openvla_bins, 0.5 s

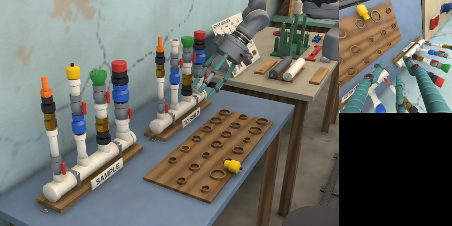R 112 -81 1324, -59 80 10, -14 2 -99, 63. Base. Camera 1504, 0 -90 -43

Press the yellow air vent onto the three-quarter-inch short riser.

150 168 112 168 85 87 125 128 128 128
